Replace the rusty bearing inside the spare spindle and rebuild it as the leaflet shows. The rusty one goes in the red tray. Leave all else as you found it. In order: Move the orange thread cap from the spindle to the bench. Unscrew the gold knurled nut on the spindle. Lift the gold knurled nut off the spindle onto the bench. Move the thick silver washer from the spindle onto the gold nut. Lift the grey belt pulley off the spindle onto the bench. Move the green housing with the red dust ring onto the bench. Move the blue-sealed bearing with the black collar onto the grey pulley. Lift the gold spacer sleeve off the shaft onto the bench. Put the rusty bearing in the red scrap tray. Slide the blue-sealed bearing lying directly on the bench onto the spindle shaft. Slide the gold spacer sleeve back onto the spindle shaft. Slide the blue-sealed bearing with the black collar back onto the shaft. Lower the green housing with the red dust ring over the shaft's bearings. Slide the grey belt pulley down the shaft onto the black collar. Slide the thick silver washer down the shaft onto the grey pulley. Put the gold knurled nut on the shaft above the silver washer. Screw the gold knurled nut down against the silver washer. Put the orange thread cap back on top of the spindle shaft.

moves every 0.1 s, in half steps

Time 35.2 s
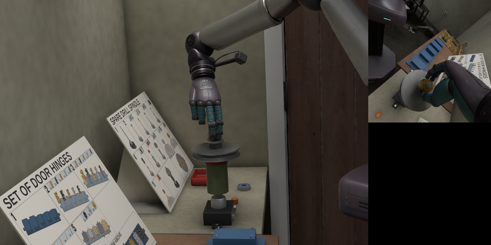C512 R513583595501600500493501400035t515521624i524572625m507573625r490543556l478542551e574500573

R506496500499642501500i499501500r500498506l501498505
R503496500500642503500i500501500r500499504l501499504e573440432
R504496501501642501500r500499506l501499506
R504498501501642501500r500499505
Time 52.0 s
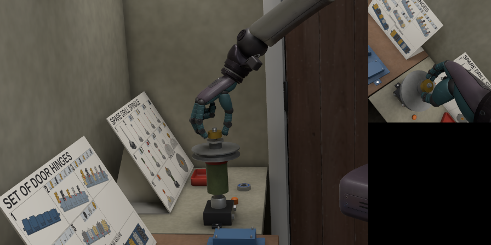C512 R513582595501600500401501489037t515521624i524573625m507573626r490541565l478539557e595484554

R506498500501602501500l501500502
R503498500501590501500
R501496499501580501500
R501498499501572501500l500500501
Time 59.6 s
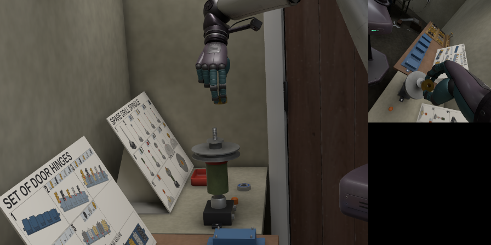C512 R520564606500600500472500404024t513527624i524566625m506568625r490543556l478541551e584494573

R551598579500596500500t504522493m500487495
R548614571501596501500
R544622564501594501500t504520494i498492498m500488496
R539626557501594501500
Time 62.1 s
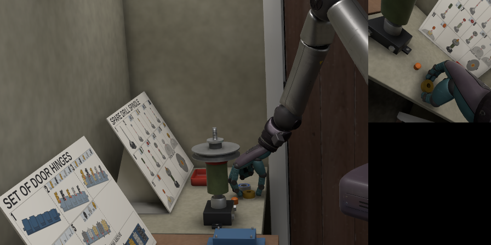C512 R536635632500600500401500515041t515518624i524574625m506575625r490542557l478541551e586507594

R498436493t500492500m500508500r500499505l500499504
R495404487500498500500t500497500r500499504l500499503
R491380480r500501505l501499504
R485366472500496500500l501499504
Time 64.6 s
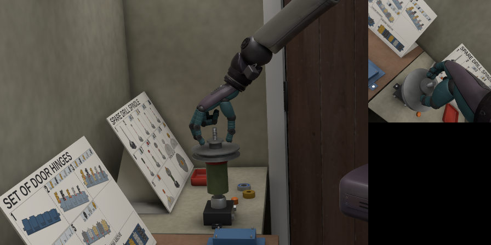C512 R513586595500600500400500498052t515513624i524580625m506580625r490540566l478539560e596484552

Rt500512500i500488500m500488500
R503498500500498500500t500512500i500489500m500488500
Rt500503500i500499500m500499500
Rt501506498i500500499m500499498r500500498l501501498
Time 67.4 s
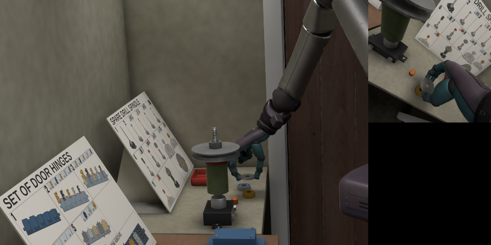C512 R536624632500600499401500515034t515522624i524571626m506571625r490543556l478542551e587500585

R507522507
R504506501
hold
hold
R501514499
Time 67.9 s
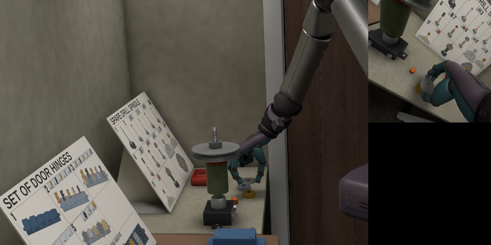C512 R536626632500600500401500515034t515522624i524571626m506571625r490543556l478542551e587502588

R500528500
R501540501
R501540501
R503528500501500501500t502511498
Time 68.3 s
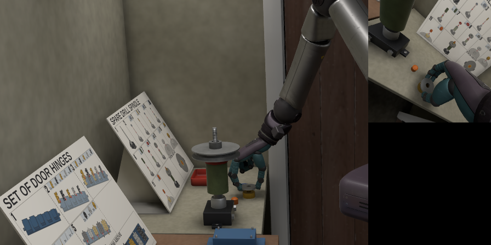C512 R536632633500600499401500515034t515522624i524571626m506571625r490543556l478542551e587505592

hold
R501504499
hold
hold
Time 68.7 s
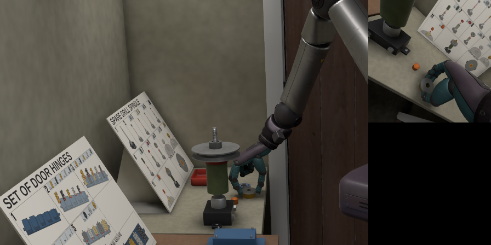C512 R536634633500600500401500515034t516522624i524571626m506571625r490543556l478542551e587506593

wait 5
Rt500506499i499497499m500498499
Rt499500500i500499500m500499500
R501498499t500498500i500502500m500502500
R501494499t500496500i500504500m500504500
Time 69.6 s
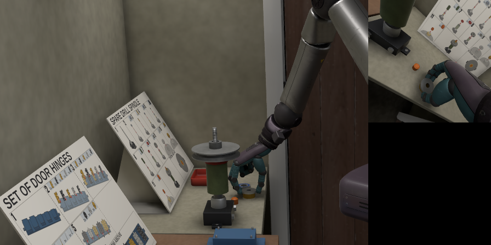C512 R536634633500600500401500515036t515520624i524572626m506572626r490543556l478542551e587506593

R500478497t500492500i500510500m500509500r500499502l500499501
R498454496i500508500r500496504l501497503
R496418490500498500500t500496500i500504500m500504500r500499505l500499504e500452442
R494390483r500499503l500499503e505438419
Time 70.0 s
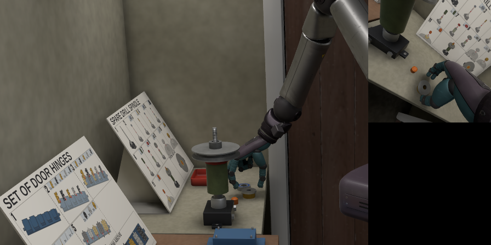C512 R536628632500600500401500515052t515513624i524581626m506580626r490541559l478540554e588503589

R487370473500496500500r500501504l501499505
R482362464500494500500
R475360457500492500500r500501503l501500504
R473362450499490499500r500500502
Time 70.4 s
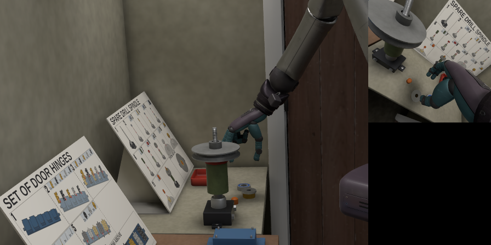C512 R533606627499600500401499512052t515513624i524580626m506580626r490542564l479539559e591492573

R469366446499490499500l500500501
R468368441499490499500r500499501
R463372434500490500500r500499501
R459378427500490500500
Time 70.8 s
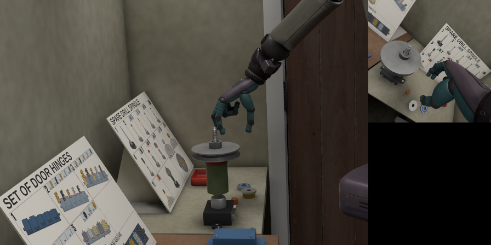C512 R527584618500600500400500506052t515513624i524580626m506580626r490541565l479539560e597485558

R451392415500490500500
R446412406500490500500
R448460406500490500500
R453510416500492500500
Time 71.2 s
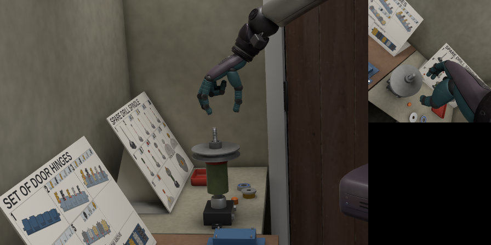C512 R518569603500600501400500501052t515513624i524580626m506580626r490540566l479539560e603482549

R466566437
R478602459
R491604480e454514528
R498586493e460514525
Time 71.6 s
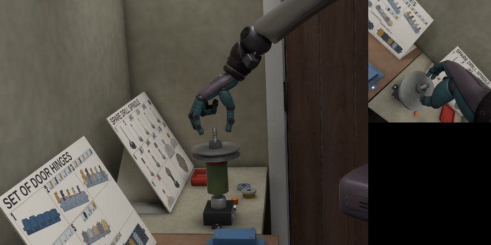C512 R513582595500600500400500498052t515513624i524580626m506580626r490540566l479539560e598483551

R503552497
hold
hold
R504500501500498500500
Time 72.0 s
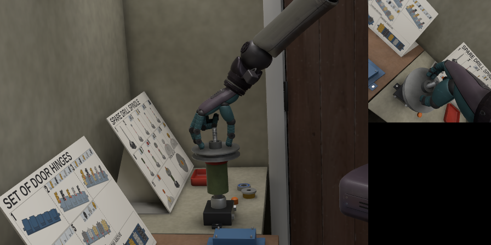C512 R513589594500600500400500499052t515513624i524580626m506580626r490540566l479539560e595484553

hold
hold
hold
Rt500512500i500488500m500488500
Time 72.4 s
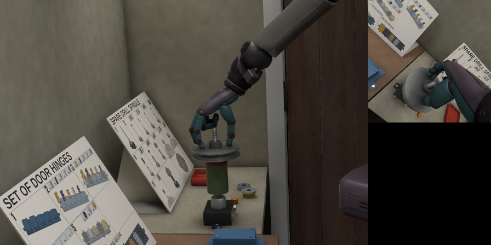C512 R513589595500600500400500498052t515513624i524581626m506580625r490540566l479539560e595484553

R506500500
Rt500511500i500487500m500487500
Rt500509500m500494500
Rt500503500i500494500m500494500
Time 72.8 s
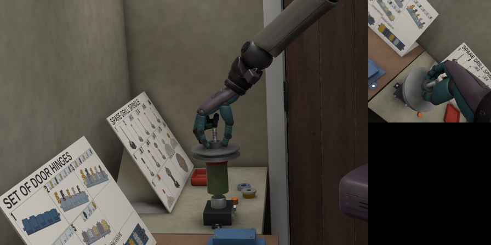C512 R513589595500600500400500498027t515525625i524567626m506567626r490540566l479539560e595484553

Rt500504499i499496499m500497499
Rt501515495i499491497m500492496r500500498l500500498
Rt502525491i498487495m499488494r500500497l501500497
Rt503527490i498486495m499487494r500500497
R503498500t503527490i498485495m500486494r500500497l501501497
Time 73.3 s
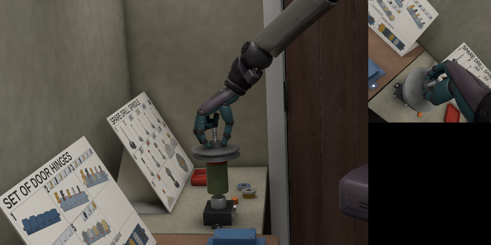C512 R513589595500600500400500498023t515527624i524565625m506565625r490540563l479539557e595484553

Rr500500497
Rr500500497l500500498
Rr500500497l500500498
R504496498
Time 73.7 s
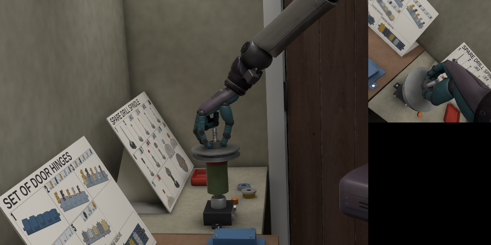C512 R513589595500600500400500498023t516527624i525565625m507565625r490540559l479540554e595484553

R504490498r500501498l500501498
R504478498
R503460500
R503440500r499501498l500501499
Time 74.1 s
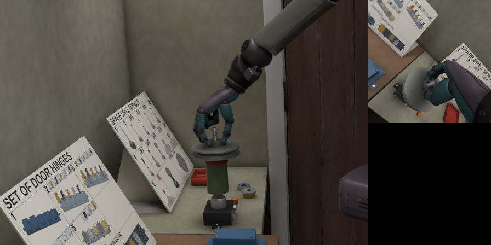C512 R513587595500600500400500498023t515527624i525565625m507566625r490541558l479541552e596484552

R503422500
R503404500
R503392503
R503388506
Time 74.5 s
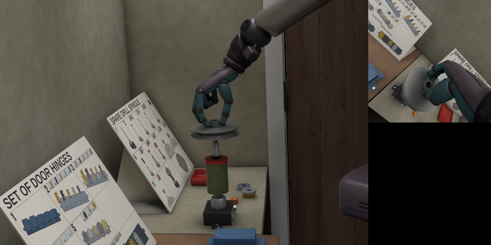C512 R513573595500600500400500498023t516527624i525565625m507565625r490542556l478541551e602482548

R502400516
R501418525
R498450542
R496482554
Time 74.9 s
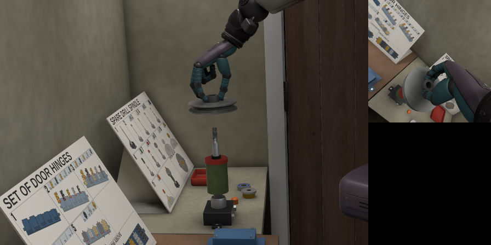C512 R513559598500600500400500498023t516527624i525565625m507565625r490542556l478541551e604481547

R496518565
R495546572
R493570579
R492586586
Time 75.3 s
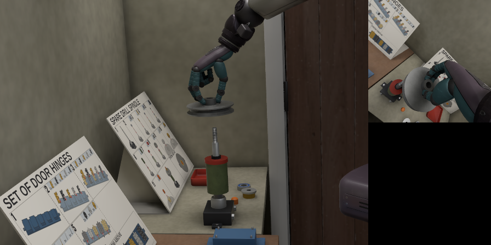C512 R511565610500600500400500498023t516527624i525565625m507565625r490542556l478541551e596484554

R492596592
R492602595t504527490r500501500e434548584
R494608591e437554586
R493612585e443560586
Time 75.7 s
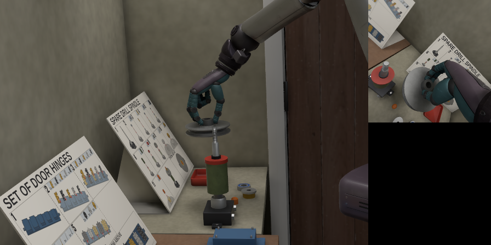C512 R509583625500600500400500497023t516527624i525565625m507565625r490542556l478541551e586491567

R496620574e451564586
R496626562e458570584
R498630545e464570579
R499628533e469570573
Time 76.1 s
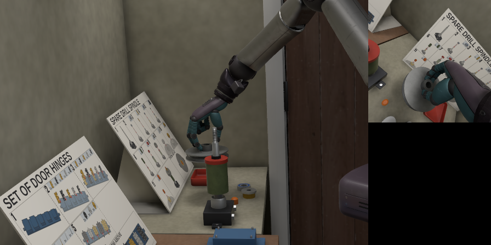C512 R508604637501600500400501497023t517527624i525565625m507565625r490543556l478541551e578502581

R500618517e476564563
R502606507e480558553
R501588501e485550544
R503572500e488542536
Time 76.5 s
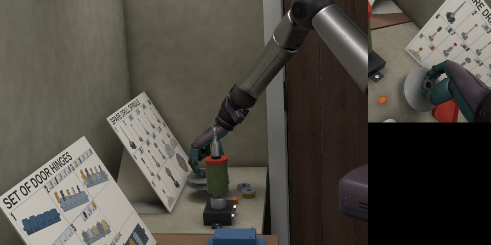C512 R508623639500600500400500498023t517527624i525565625m507565625r490543556l478541551e574512591

R501552499e491532527
R503536500e495524520
R501518499e497514511
R503506497e497508506
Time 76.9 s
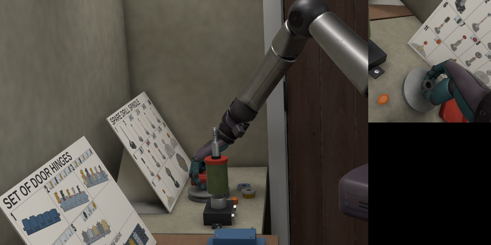C512 R508631639500600500400500498023t517527624i525565625m507565625r490543556l478541551e574516594

Re499504501
hold
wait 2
R504502498t501514496i498492498m499493498
Rt500499500i500499500m500499500
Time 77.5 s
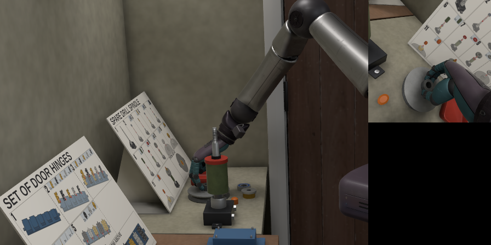C512 R508631639500600500400500498024t517527624i525565625m506565625r490543556l478541551e574516594

Rt500498500i500502500m500502500
R503500500t500496500i500504500m501504500
Rt500491500i500511500m500510500r500499502l500499502
R503496500t499477499i499525499m500524499r500499504l500499504
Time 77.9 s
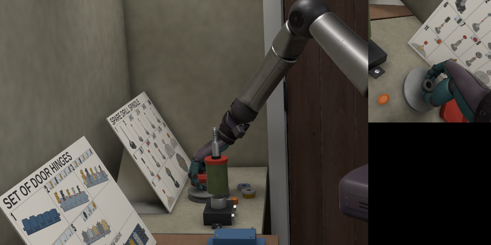C512 R508631639500600500400500498039t517519624i525573625m507573625r490542558l478541553e574517594

R503480497t499481500i500526499m499526499l500499502
R507458496499502501500t499490500i498518499m499521498r500499506l501498503
R517424485494506500500i499501500m500503500l501498503
R535404472489512500500i499495501m500495501r500499505l501499503
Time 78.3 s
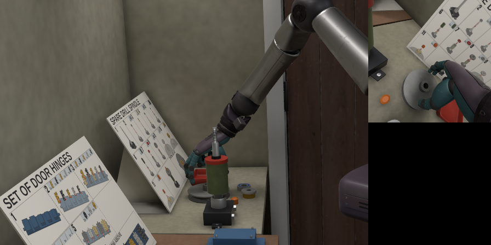C512 R509624638500600499400500499074t516504624i524593625m506594624r490540564l479538557e575513592

R558408451480520500500i500494501m500493501r500500502e541422442
R581430433473528502500r500500501l500500502e553426445
R587456426469532504500e553438456
R579472426465532505500e550454468
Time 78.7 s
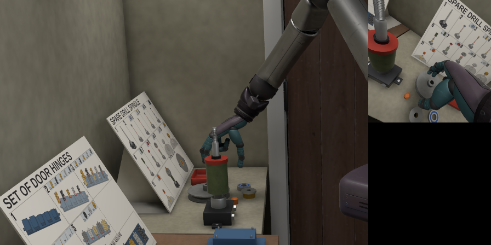C512 R521612627497599485401499515069t516504624i524589626m506589625r490540566l478538559e583500583

R551480438461528507500l500501501
R520484447459524508500
R483486442461520509500
R459488427466516509500
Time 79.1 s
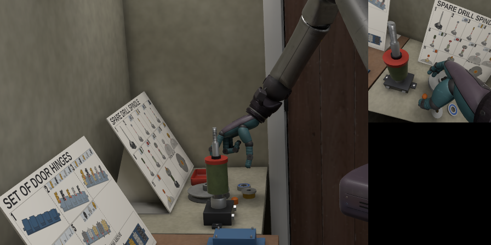C512 R524610617489593464404500529069t516504624i524589626m506589625r490540566l478539560e588497581

R447492405475510506500
R447494391485506505500
R458496399492502503500
R471498417
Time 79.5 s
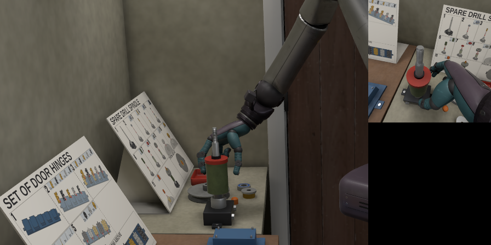C512 R515609600485589456405500532069t516504624i524589626m506589625r490540566l478539560e587495578

R485498449
hold
hold
hold
hold
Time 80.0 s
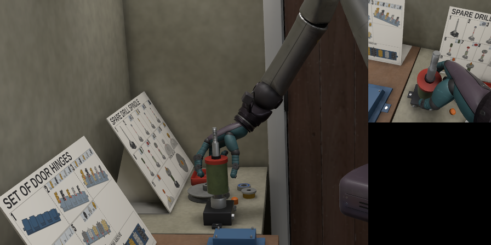C512 R513609595485588456405500532069t516504624i524589626m506589625r490540566l478539560e587494576

Rt499512500i500489500m500488500
R506500500
Rt500512500i500489500m500488500
Rt500510500i500493500m500490500
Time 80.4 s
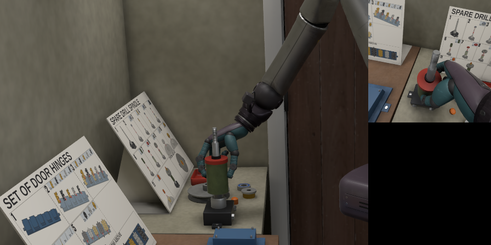C512 R514609595485588456405500532048t515515625i524578626m506578626r490540566l478539560e587494576

Rt500506499i500496499m500496499
R504498498t502524495i499488498m500488497r500500498l501500498
Rt504541487i498479495m499480493r500500497
Rt504545484i497476494m499477492r500500497l501500497
Rt505546482i497473493m499474491r500500497
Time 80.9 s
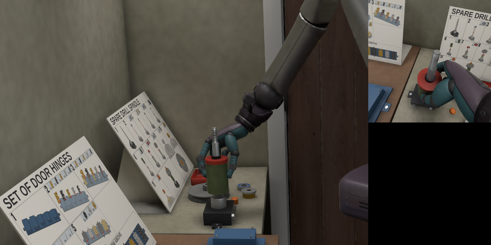C512 R514609595485588456405500532045t515517624i524577625m506578625r490540563l479539557e587494576

Rr500500497l501500498
Rr500500497l501500498
Rr500500497l500500498
R503496500
Rr500501498l500500498
R503488500
